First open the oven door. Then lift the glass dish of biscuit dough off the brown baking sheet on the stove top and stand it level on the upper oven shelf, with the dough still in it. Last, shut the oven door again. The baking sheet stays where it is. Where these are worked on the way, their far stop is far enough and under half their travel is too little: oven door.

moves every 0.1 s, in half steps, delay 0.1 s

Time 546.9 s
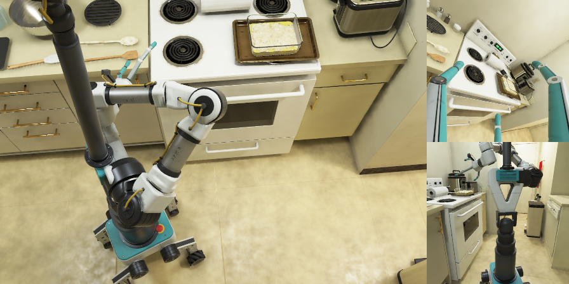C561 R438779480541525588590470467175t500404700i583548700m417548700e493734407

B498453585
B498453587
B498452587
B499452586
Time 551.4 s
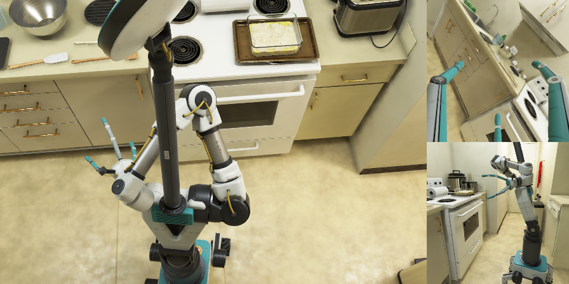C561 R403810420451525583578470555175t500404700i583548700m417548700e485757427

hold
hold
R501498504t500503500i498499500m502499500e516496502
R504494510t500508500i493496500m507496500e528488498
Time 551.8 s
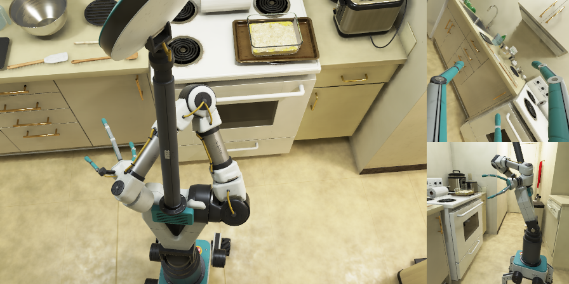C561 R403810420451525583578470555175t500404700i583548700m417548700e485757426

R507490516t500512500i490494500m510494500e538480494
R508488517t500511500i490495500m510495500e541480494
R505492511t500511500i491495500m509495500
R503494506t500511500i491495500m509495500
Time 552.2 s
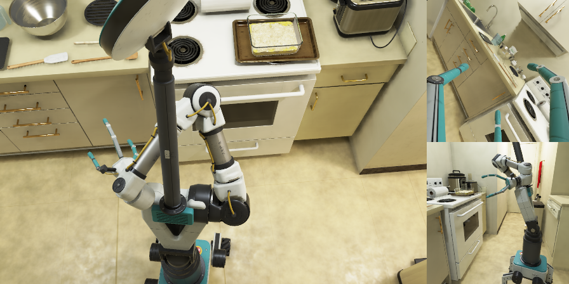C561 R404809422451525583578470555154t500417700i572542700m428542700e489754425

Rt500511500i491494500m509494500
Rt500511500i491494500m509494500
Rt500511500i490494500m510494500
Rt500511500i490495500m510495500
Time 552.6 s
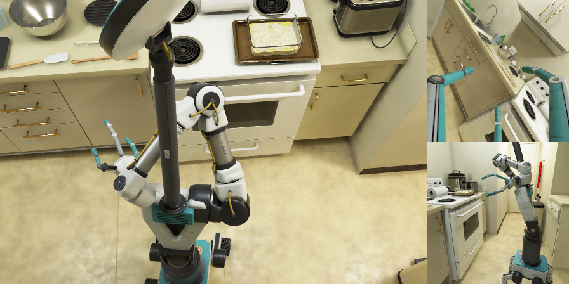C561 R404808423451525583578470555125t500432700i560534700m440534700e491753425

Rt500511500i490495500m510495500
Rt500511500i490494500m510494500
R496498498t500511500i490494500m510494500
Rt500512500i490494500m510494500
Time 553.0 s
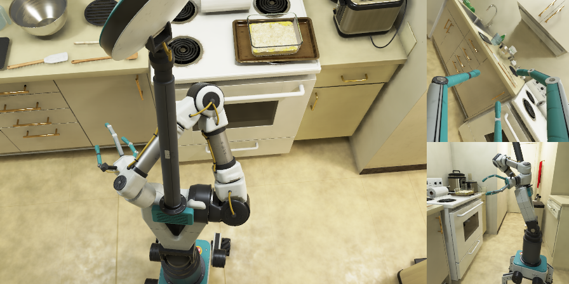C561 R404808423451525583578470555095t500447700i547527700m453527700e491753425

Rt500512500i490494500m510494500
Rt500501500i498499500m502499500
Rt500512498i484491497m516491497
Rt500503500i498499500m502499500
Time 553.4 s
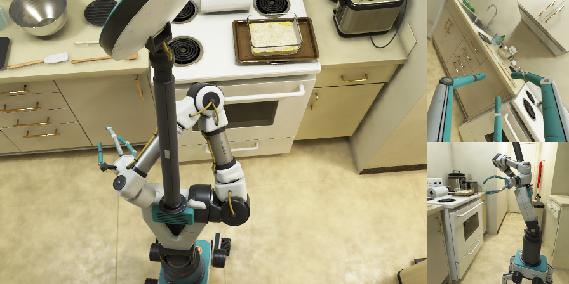C561 R404808423451525583578470555069t500460700i536521700m464521700e491753425

Rt500509498i490494498m510494498
Rt500497501i503502501m497502501
R500496500499500501500
R501490504494502503500t500496501
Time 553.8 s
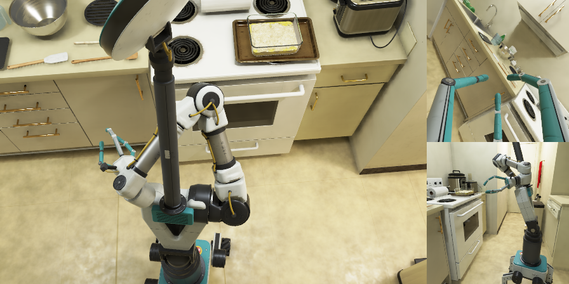C561 R404808423451525583578470555051t500468699i527516698m473516698e491753425

R504482513489504505500
R506472521483508511500
R512466533477510513500e552530544
R517460542471512519500e563542556
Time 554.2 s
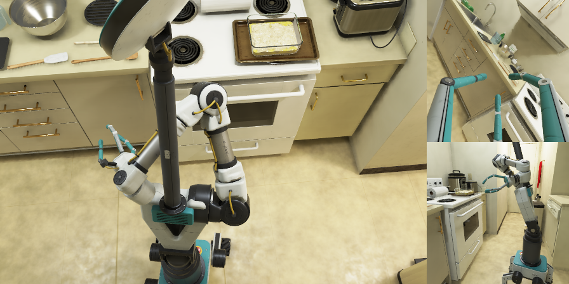C561 R405806425452528583580475555059t500464700i531518699m469518699e494754427

R525454553465512522500e580552562
R535452566460514524500e589562562
R546450581455516526500e601574564
R558452597451520530500e608586563
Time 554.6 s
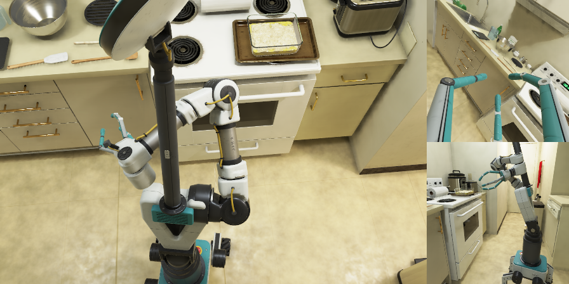C561 R408800433453538580585494552059t500464700i531518699m469518699e505761436

R572456611448522532500e618602562
R587464622444522534500e626616555
R604476631441522536500e632632546
R622490641439524538500e638640533
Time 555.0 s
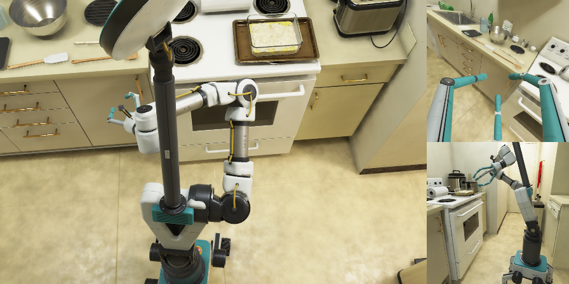C561 R419794449454553572589523540059t500464700i531518699m469518699e523776446

R638508647439528541500e640648517
R655526651438530542500e642654499
R671544650438530542500e639658482
R687562643441532542500e637658462
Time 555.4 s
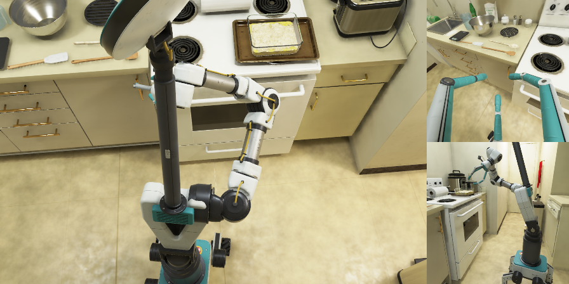C561 R440795472451565558585552514059t500464700i531518699m469518699e545798450

R700582633444534542500e632654445
R711598620446536539500e627646427
R719608602451538538500e619634410
R724616583454538535500e611620399
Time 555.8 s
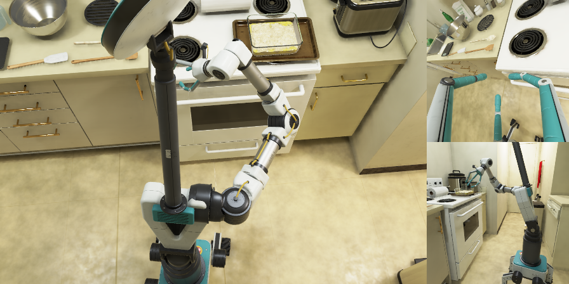C561 R471807494444570544570569479059t500464700i531518699m469518699e566823443

R723620562457540533500e601604388
R722622544459540530500e591588384
R716618525464540526500e581572382
R708612508470538523500
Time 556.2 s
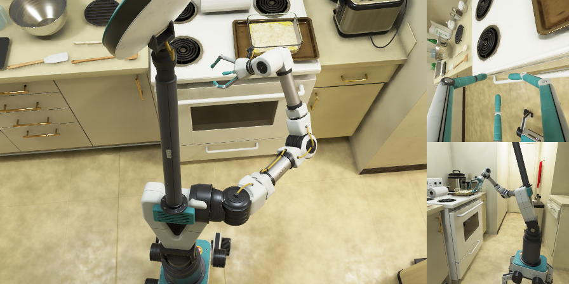C561 R507826506439569538548571448059t500464700i531518699m469518699e583841427

R697602493474536519500
R682592483475534515500
R665578474480532511500
R647566469483528508500
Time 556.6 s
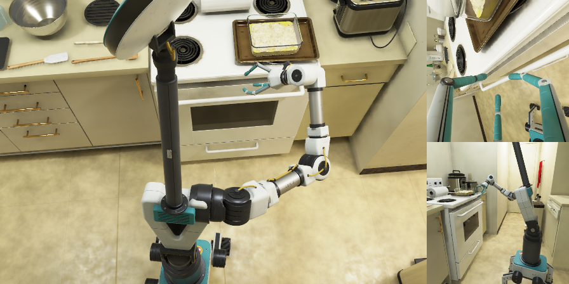C561 R540844507438568540527566429059t500464700i531518699m469518699e595848408

R628552467487524507500
R608542469489520505500
R587532473491518503500
R566522479493514501500
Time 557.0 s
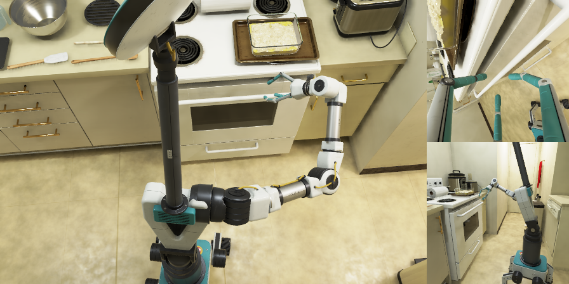C561 R562854503441568543513560421059t500464700i531518699m469518699e601849395

R543512484494510500500
R523506489
hold
hold
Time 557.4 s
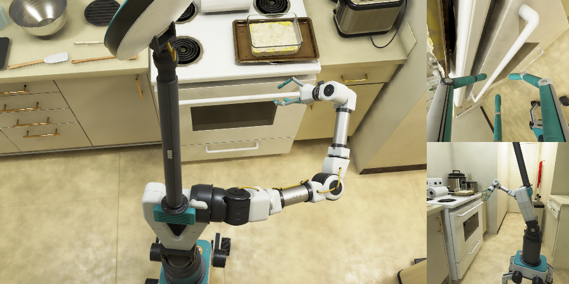C561 R571857501443569544507557418059t500464700i531518699m469518699e603848389

hold
R497498500
R491504503
R486516508
R473534518
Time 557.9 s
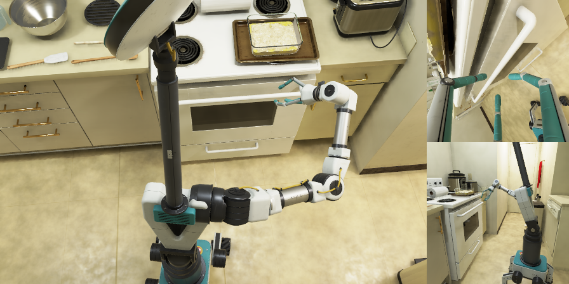C561 R572858500443570544507557418059t500464700i531518699m469518699e603848389

R462552527
R452566537
R448574541
R446576542
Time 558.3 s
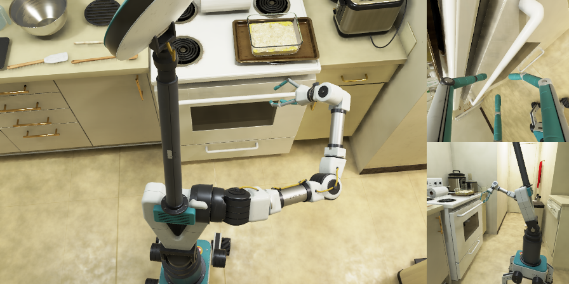C561 R566867505443570544507557418059t500464700i531518699m469518699e601853392

R448572541
R452564540
R455550537
R462538530
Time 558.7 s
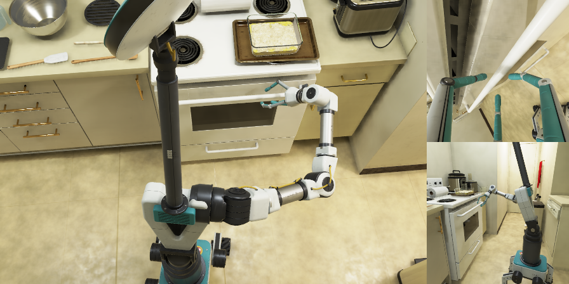C561 R559877511443570544507557418059t500464700i531518699m469518699e598857395

R471524525
R483514514
hold
R496500501
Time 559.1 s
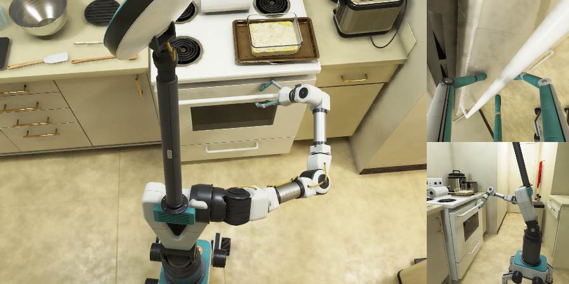C561 R554883516443570544507557418059t500464699i531518699m469518699e595860399

hold
Rt500498500
hold
Rt500505500i495497500m505497500
Rt500510500i491494500m509494500
Rt500511500i490494500m510494500
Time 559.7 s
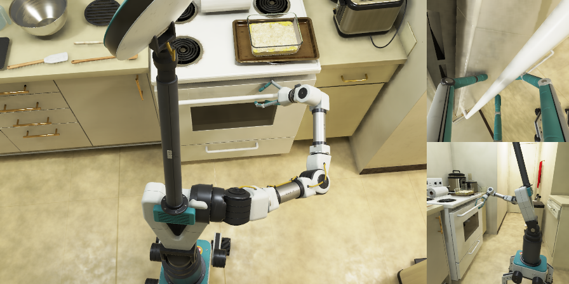C561 R554883516443570544507557418056t500466699i530517699m470517699e595860399

Rt500511500i490494500m510494500
Rt500511500i490494500m510494500
Rt500506500i494497500m506497500
Rt500509497i487493495m513493495
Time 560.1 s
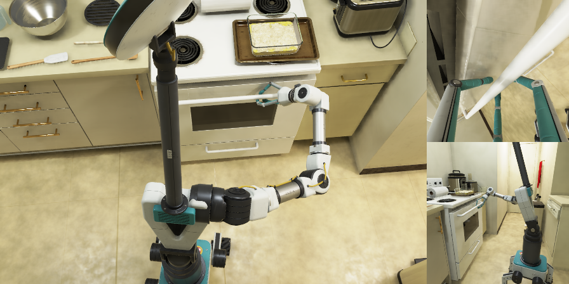C561 R554883516443570544507557418024t500482699i516509699m484509699e595860399

Rt500501500i498499500m502499500
Rt500503500i495497499m505497499
Rt500518493i478487490m522487490
Rt500534484i459476475m541476475
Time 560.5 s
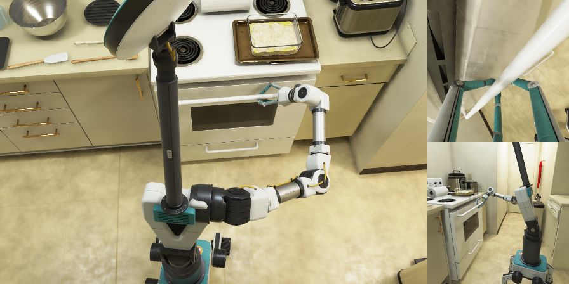C561 R554883516443570544507557418010t500488698i509505698m491505698e595860399

Rt500532484i461478475m539477474
R499496493503502500500t500524489i469483482m531482482
R499498482t500492503i504504503m495502503e502512482
R503502462507502502500t500499501i496499500m503498500
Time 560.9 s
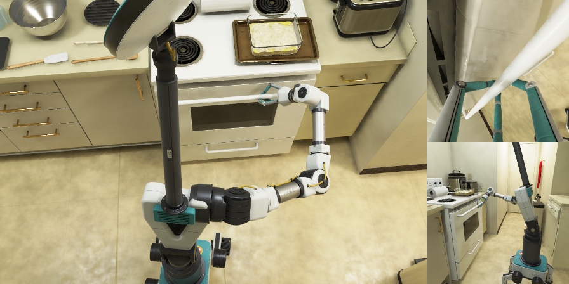C561 R553884516443570544507557418000t500494696i504500696m497502696e595860399

R503506436511500500500t500507498i487495496m512494496
R504512414514500500500t500515495i484493493m516492493e536502389
R505516397517498501500t500504500i506506502m494505502e541490365
R505520386518498502500t500505500i506509503e538482354
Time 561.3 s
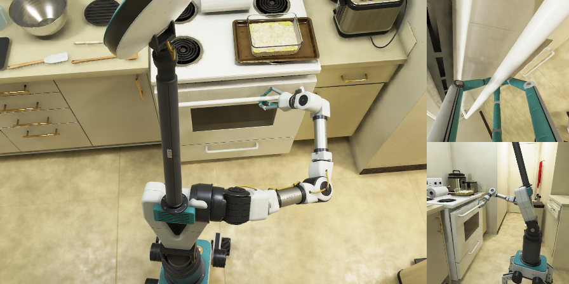C561 R554885510443567548506561421003t500485699i504497697m496499697e598862389

R503526390518498502500t500505500e527484354
R502528397518498502500t500508498e507508367
R502530402518498502500t500509498e485536376
R502538397520498501500t500508498e464562374
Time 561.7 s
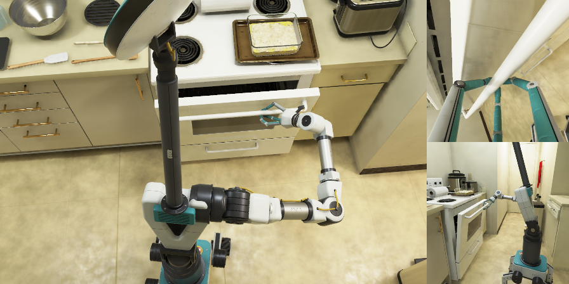C561 R556888494443561554505569428012t500485701i510506699m490505699e603859366

R505546386521500502500t500508498e442580362
R507558373523500501500e420592350
R508570363525500501500t500508497
R510580362527500499500t500508497
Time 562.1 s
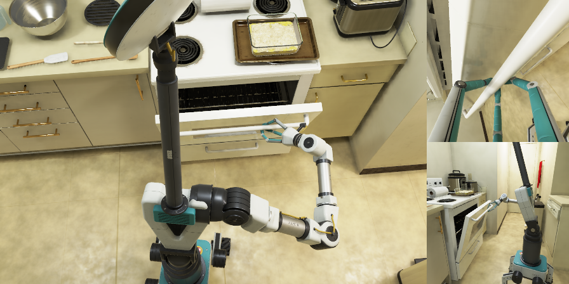C561 R556894478442554561505577436011t500487700i510506700m490505699e596870345

R510588362528500501500
R508594366527500502500t500507498
R508600371527500502500
R508606377527500502500
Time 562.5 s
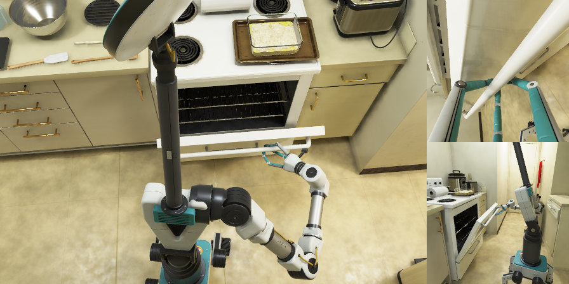C561 R558906457442543569504586449009t500490699i510506700m490505699e576884322

R508612383528500501500t500505498
R506618390528500501500t500504499
R506624395528500501500
R504628403528500501500t500504499
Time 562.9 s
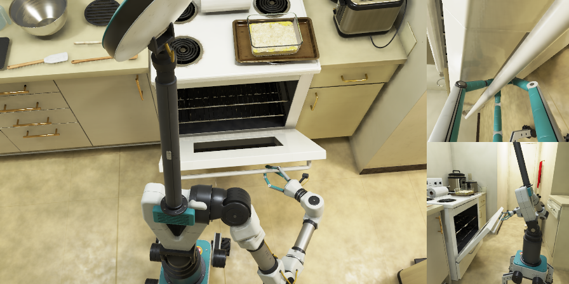C561 R560923439441532574503593463009t500490699i510506700m490505699e555892309

R504634408528500501500
R503636415527500502500t500504498
R502638424527500502500
R501632434527500502500
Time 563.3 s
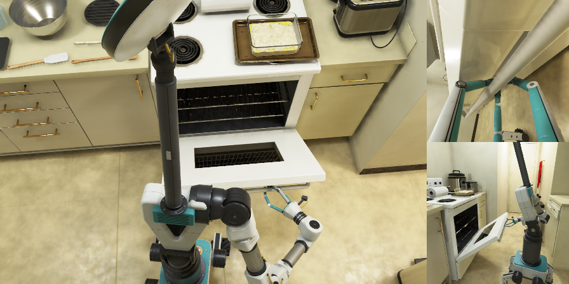C561 R561943425441519578502597478009t500490699i510506700m490505699e543898310

R502618446523500501500
R500596459518500499500t500502499
R499568473513498499500t500501500
R501542483
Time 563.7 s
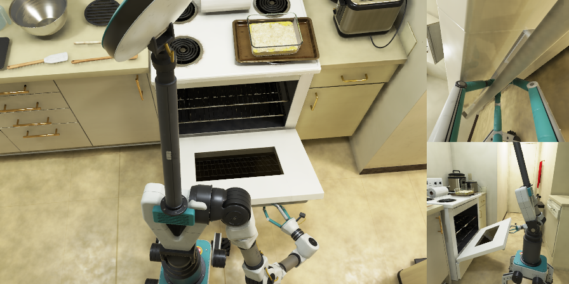C561 R562962416441507580500600491008t500491698i510506700m490505699e542905319

R500522492503498500500t500499501
R499508496
R499502499500500500500
R499498499t500501500
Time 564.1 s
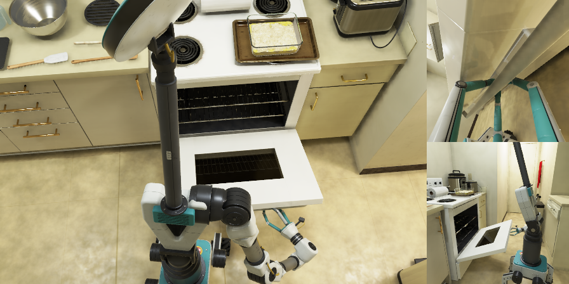C561 R562968414440504580500600495010t500489700i510506700m490506699e544906324

Rt500501500
hold
Rt500500499
hold
hold
Rt500501500
R500496500
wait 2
R500496497t500496500i504502500m496503500
R502496493t500488500i509505500m491505500
R506496489t500484500i513507500m487507500
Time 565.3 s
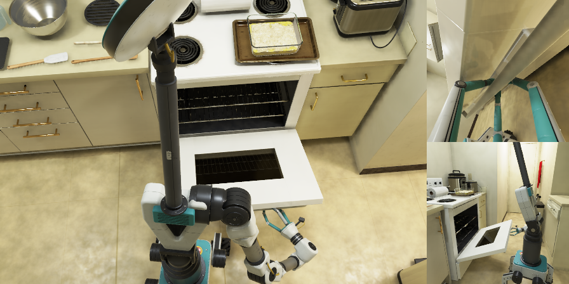C561 R562968414440504580500600495012t500488699i511506700m489506699e544906324

R509496486t500484500i515508500m486508500
R516496474t500485500i515509500m485509500
R528498457t500484500i515509500m485509500
R546498432t500484500i514509500m485509500
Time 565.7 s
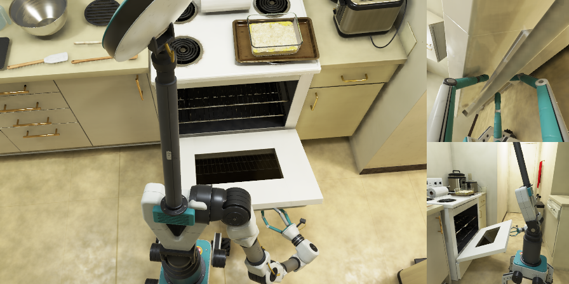C561 R563967412440504580500600495053t500466699i529516700m472516699e545906324

R564494413t500484500i515509500m485508500
R574476403497500500500t500484500i515508500m485508500
R578452410493500498500t500484500i515508500m486508500
R568416438484502498500t500484500i514508500m486509500e519454433
